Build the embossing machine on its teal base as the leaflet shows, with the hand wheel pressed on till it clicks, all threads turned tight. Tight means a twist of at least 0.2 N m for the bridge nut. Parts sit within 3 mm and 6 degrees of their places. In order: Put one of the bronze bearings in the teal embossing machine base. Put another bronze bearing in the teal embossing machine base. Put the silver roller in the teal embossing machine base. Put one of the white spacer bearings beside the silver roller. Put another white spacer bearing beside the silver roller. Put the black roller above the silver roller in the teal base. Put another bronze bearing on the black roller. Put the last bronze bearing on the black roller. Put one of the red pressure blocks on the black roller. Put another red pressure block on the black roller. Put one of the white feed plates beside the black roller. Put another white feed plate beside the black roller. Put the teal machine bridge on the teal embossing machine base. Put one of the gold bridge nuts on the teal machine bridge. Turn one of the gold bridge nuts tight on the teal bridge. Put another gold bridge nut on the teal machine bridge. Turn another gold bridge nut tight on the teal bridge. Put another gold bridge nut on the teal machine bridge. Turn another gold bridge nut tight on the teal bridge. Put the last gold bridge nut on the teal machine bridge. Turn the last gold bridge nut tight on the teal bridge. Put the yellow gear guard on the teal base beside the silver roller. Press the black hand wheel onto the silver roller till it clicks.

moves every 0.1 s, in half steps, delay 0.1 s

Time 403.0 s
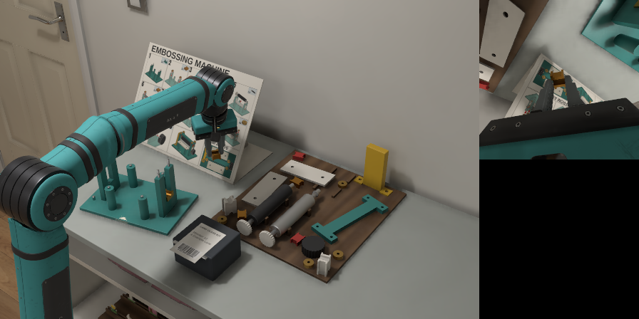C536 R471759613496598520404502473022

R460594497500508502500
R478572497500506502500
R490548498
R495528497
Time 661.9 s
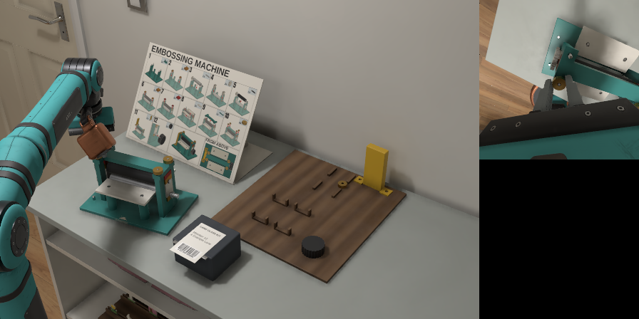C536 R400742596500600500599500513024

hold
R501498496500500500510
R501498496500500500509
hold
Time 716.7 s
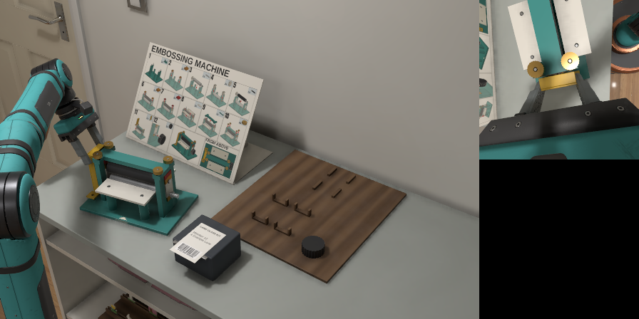C536 R397749604537591482457499410056

R500508498
R500512498
R500516500
R502518500
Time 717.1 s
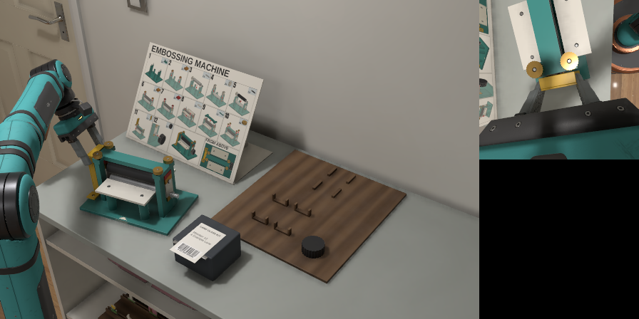C536 R397749604537591482457500410056

R502520500
R502522500
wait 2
R502506498500500502500
R501492496500500500500
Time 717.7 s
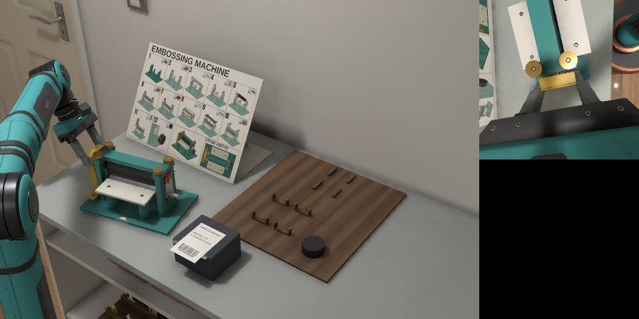C536 R396749604538591482456501410056

R501486496
R501484496
hold
R501490496
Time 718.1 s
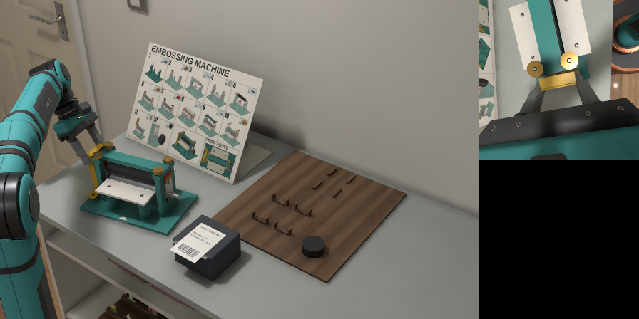C536 R397748604538591482456500410056

hold
hold
hold
R495498503500500502500
R492502507499500504500
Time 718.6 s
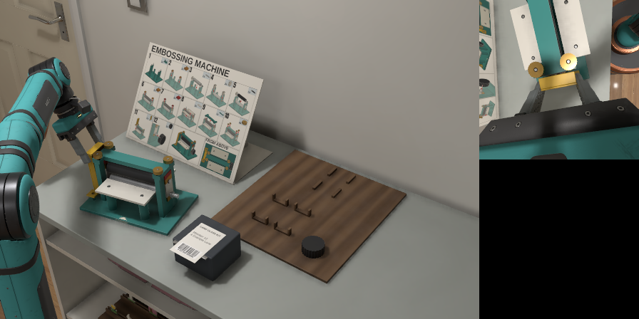C536 R397747604538591482456501410056

R495502503
R505504497
R510502494
R507504495
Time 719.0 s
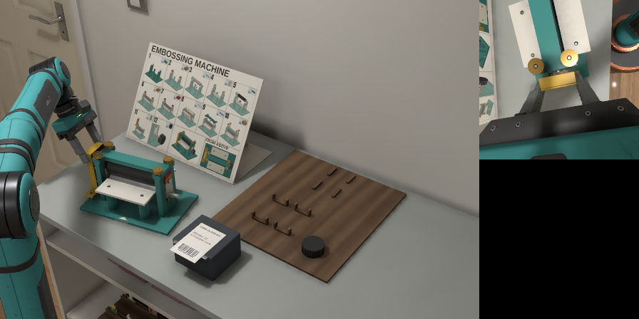C536 R396748604536591482456499410056

R505504497
R500504498
R500506498
R500506498
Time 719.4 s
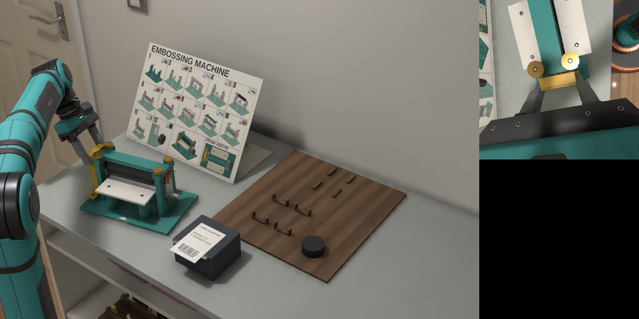C536 R397749604536591482456499410056

R501510496
R500514498
R502514498
R502510498
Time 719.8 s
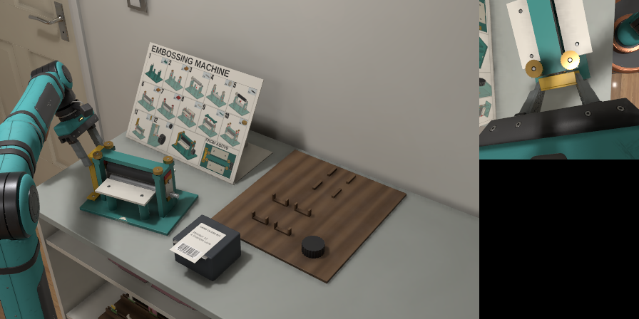C536 R397750604536591482457500410056

hold
R501502496
hold
hold
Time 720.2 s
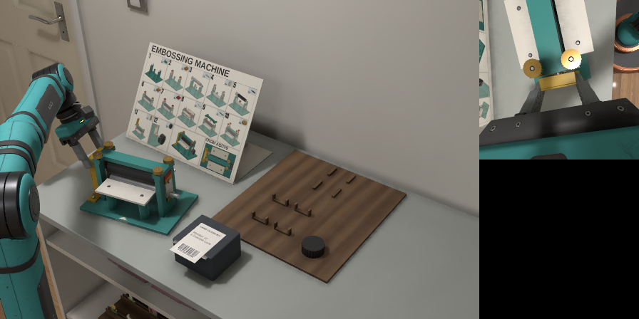C536 R397752604536591482457499410056

R501500496500502500510
R501500496500502500507
hold
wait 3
R500490498
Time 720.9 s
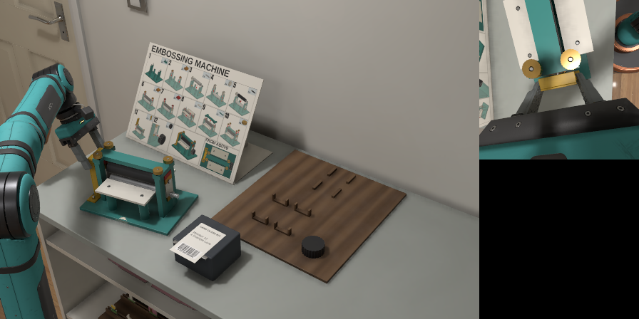C536 R397752604536591482457499410063

R500478498
R500454498
R500428498
R510412492503504505500
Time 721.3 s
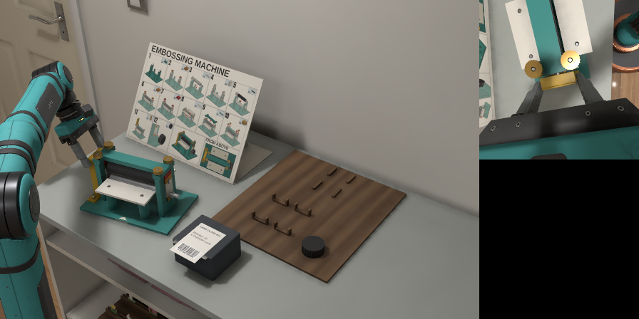C536 R397748604536591482456499410063

R528412484506516511500
R554426469510526519500
R577446458514534521500
R595464449516538522500
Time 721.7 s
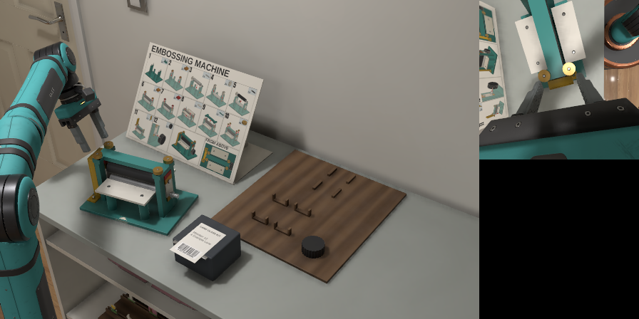C536 R402735601528594482449499414063

R604478445518540522500
R607488444520540521500
R609496444520540521500
R609500444522538519500
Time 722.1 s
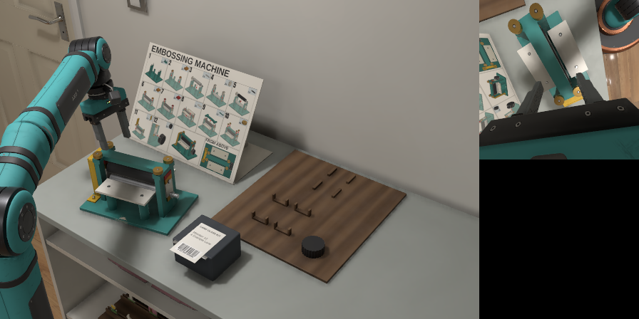C536 R418732593512598487431499428063

R610504447523538517500
R610506447525540516500
R610510449526540514500
R610512449526540514500
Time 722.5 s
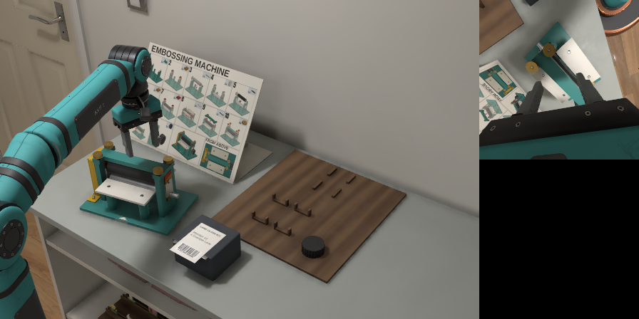C536 R436733585499600499416499445063

R612514449526538512500
R612516449526538510500
R614518449527540508500
R612520449527540506500
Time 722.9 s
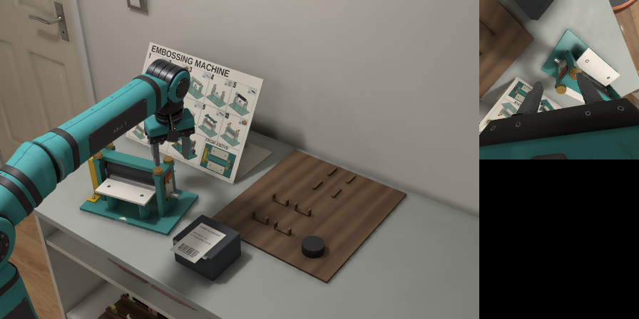C536 R454735577493599515406499465063

R614520449528540504500
R614522449528540502500
R616524450529540500500
R616526450529540500500
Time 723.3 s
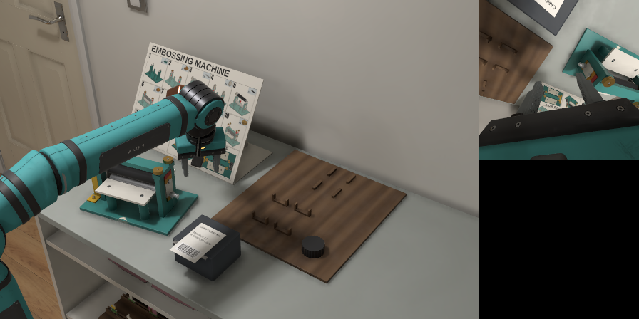C536 R471738570494595530401499484063

R616528450529540498500
R616528450530540496500
R616530450530540494500
R616532450528540492500
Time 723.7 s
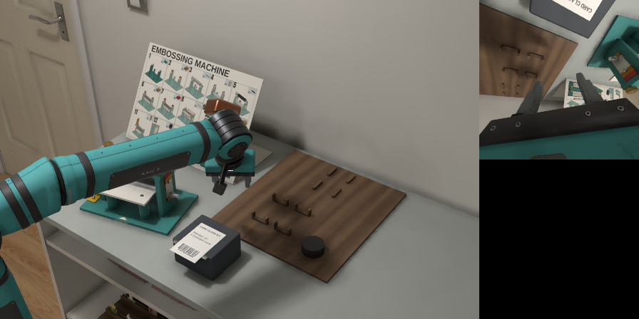C536 R492743561503588548400499509063

R616536450528540492500
R616538450527540490500
R614542449527540488500
R613548451527540488500
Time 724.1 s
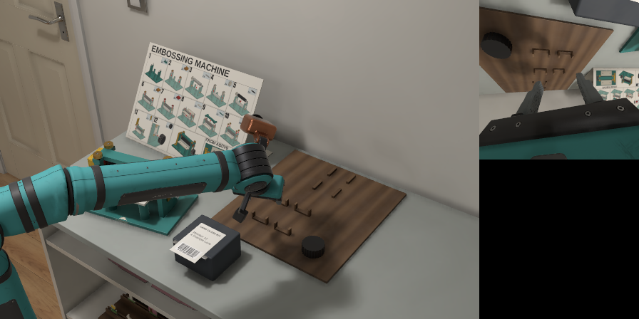C536 R511749553518579559405499531063

R609552451526540485500
R602558455524540485500
R587562460522536484500
R564560471518530485500
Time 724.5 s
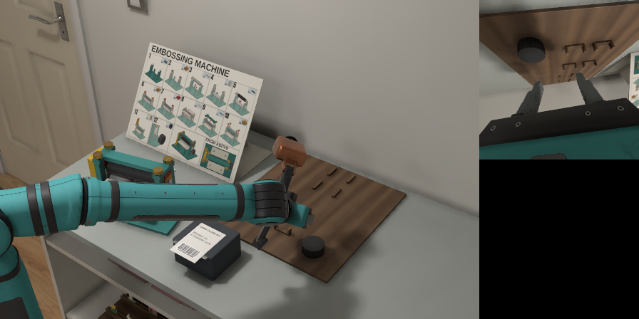C536 R529757545537567564414499551063

R539550482513522489500
R519534490508514493500
R507518495503508497500
R500508498500504498500
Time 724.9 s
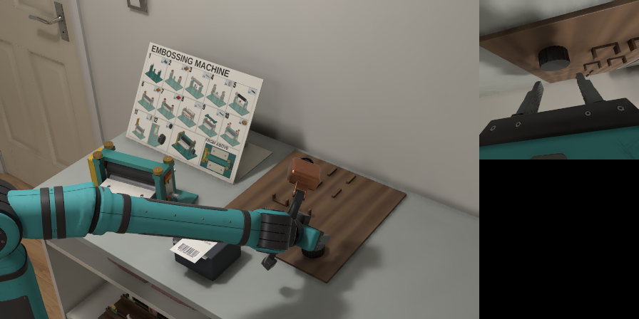C536 R536765542548560564421499561063

R498500500
hold
hold
hold
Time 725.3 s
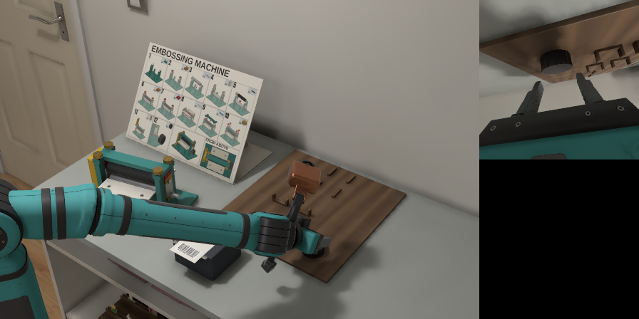C536 R536766542549560563421500562063

hold
R496498501
hold
hold
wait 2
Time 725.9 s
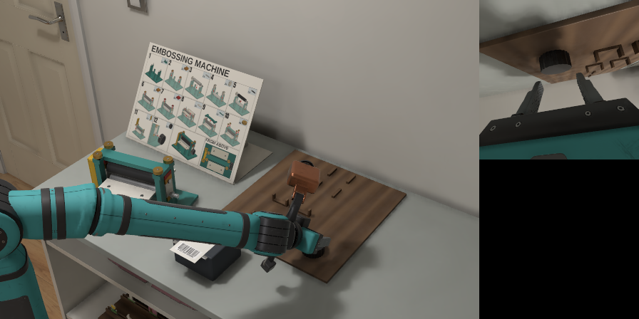C536 R536766542549560563421500562063

R496504499
R496512499
R498522500
R498530500
R498532498
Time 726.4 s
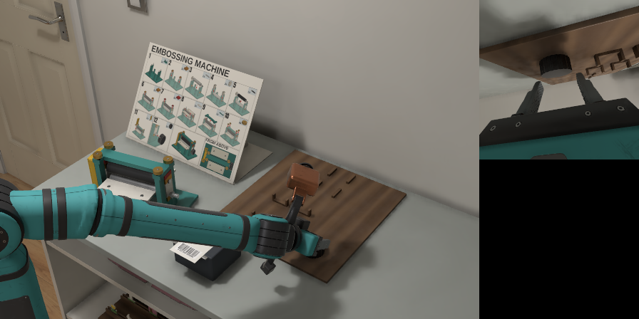C536 R536769542549560563421500562063

R498532498
R498524498
R498518500
hold
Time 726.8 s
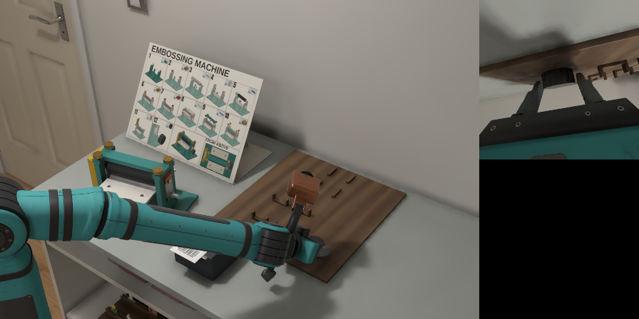C536 R536774542549560563421500562063

hold
hold
hold
R497496497500500500460
R497496497500500500460
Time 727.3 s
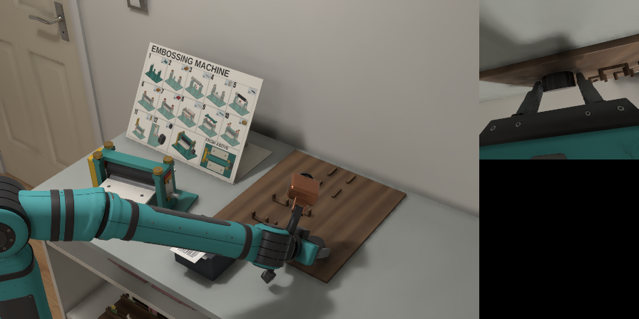C536 R536775542549560563421500562055

R498496498500500500460
R498498500500500500490
R498492500500500500490
R498480500500500500490
R487462505
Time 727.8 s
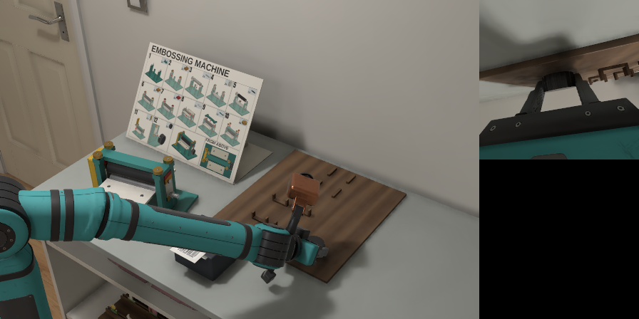C536 R536775542549560563421500562054

R468444515
R443436528500502500500
R422440538497504503500
R418456537492510510500
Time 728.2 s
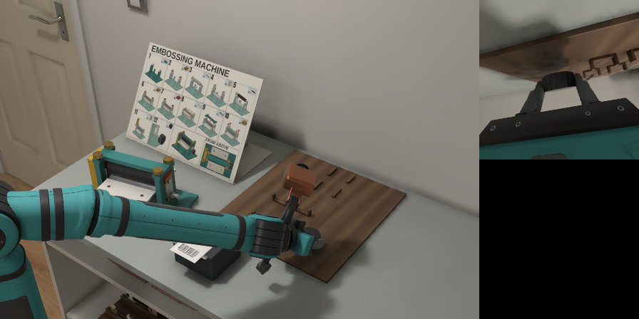C536 R531767545549561562422500562054

R432474528484516519500
R449488517480522526500
R461494510477526530500
R466494507479530532500
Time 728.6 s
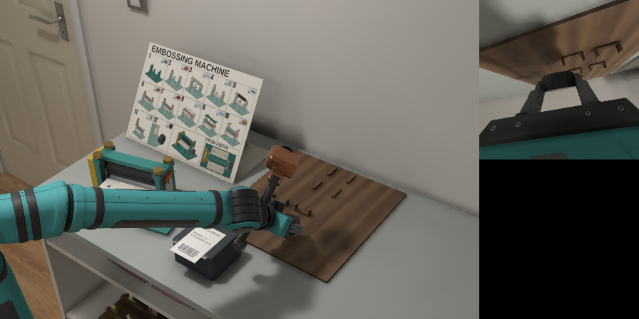C536 R521763550548569554426498568054

R466494505479530532500
R464496506480530534500
R461496508482530535500
R459496507484530535500
